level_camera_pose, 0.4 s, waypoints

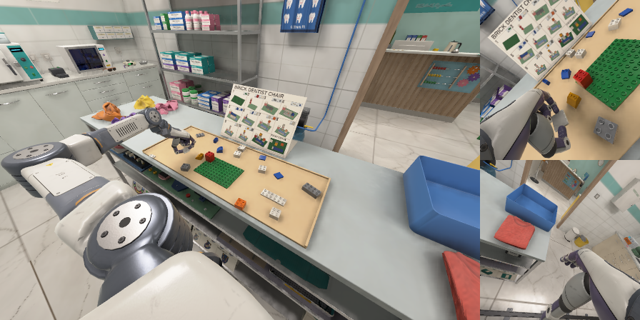R 537 211 -280, 0 100 0, 78 0 62, 96, tips 15 -12 123, 21 106 124, 4 106 125, -13 107 122, -28 104 102. L -261 465 638, -1 100 0, -74 -1 -68, 15, tips 17 -26 107, 17 -68 107, 6 -44 64, -10 -41 57, -22 -41 52. Base. Head 52 39. Camera 518, 0 63 78, 100 0 0
R634553180500600500578500562096t500500500i500500500m500500500r500500500l500500500 L435616410499600500426499432015t500500500i500500500m500500500r500500500l500500500 B500500500 E500500

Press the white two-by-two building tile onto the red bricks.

L438614409500600499430500429001t501486494i502514494m500499498
